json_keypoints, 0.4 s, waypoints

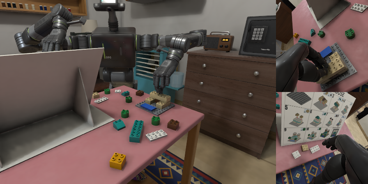R 528 -166 192, 0 0 -100, 100 0 0, 96, tips 15 -12 123, 21 106 124, 4 106 125, -13 107 122, -28 104 102. L 558 278 70, 0 1 -100, -71 70 0, 0, tips 15 -41 124, 24 -52 125, 6 -51 125, -10 -40 66, -21 -39 59. Base. Camera 1223 198 317, -93 -3 -36, -3 100 0
{"right": {"points": [528.0, -166.4, 311.7, 469.6, -166.3, 191.9, 585.6, -166.4, 191.5], "thumb": [15.0, -12.0, 123.1], "index": [21.1, 105.6, 124.2], "middle": [4.0, 106.3, 125.3], "ring": [-12.5, 106.7, 121.6], "little": [-28.1, 104.4, 102.2]}, "left": {"points": [557.7, 276.9, 189.6, 550.7, 284.6, 69.7, 564.9, 270.6, 69.6], "thumb": [15.3, -41.0, 124.3], "index": [23.6, -51.7, 125.4], "middle": [6.4, -50.5, 125.5], "ring": [-10.0, -39.8, 65.9], "little": [-21.1, -39.1, 59.4]}, "base": [0.0, 0.0, 0.000]}

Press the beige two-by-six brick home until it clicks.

{"right": {"points": [527.5, -167.0, 311.9, 468.9, -166.8, 192.2, 584.9, -166.9, 191.7]}, "left": {"points": [555.5, 277.8, 167.2, 548.4, 285.4, 47.3, 562.7, 271.4, 47.2], "thumb": [16.4, -52.6, 120.0], "index": [21.9, -46.3, 123.4], "middle": [5.7, -45.1, 122.5], "ring": [-9.9, -40.1, 60.8], "little": [-20.3, -40.2, 55.1]}, "base": [0.0, -0.1, -0.001]}
